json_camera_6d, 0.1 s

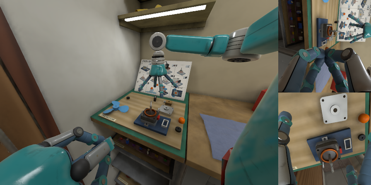R 95 -14 473, 7 93 37, 4 36 -93, 126, tips 0 -72 124, 93 0 111, 0 71 124, -92 0 112. L -65 94 160, 22 7 97, -54 -82 18, 3, tips 0 8 122, 7 0 122, 0 -8 123, -7 0 122. Base. Head -44 24. Camera 1229, 0 -91 -41
{"right": {"position": [0.095, -0.014, 0.473], "rotation": [0.996, -0.084, 0.013, 0.043, 0.363, -0.931], "gripper": 0.126, "thumb": [0.000, -0.072, 0.124], "index": [0.093, 0.000, 0.111], "middle": [0.000, 0.071, 0.124], "ring": [-0.092, 0.000, 0.112]}, "left": {"position": [-0.065, 0.094, 0.160], "rotation": [-0.809, 0.570, 0.145, -0.544, -0.818, 0.185], "gripper": 0.003, "thumb": [0.000, 0.008, 0.122], "index": [0.007, 0.000, 0.122], "middle": [0.000, -0.008, 0.123], "ring": [-0.007, 0.000, 0.122]}, "base": [0.000, 0.000, 0.000], "head": [-0.764, 0.422]}

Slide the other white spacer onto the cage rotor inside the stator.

{"right": {"position": [0.099, -0.014, 0.479], "rotation": [0.997, -0.073, -0.011, 0.017, 0.367, -0.930], "gripper": 0.113, "thumb": [0.000, -0.062, 0.123], "index": [0.097, 0.000, 0.109], "middle": [0.000, 0.062, 0.123], "ring": [-0.097, 0.000, 0.108]}, "left": {"position": [-0.064, 0.094, 0.160], "rotation": [-0.809, 0.570, 0.145, -0.544, -0.819, 0.185], "gripper": 0.000, "thumb": [0.000, 0.006, 0.121], "index": [0.004, 0.000, 0.120], "middle": [0.000, -0.003, 0.120], "ring": [-0.004, 0.000, 0.120]}, "base": [0.000, 0.000, 0.000], "head": [-0.763, 0.421]}
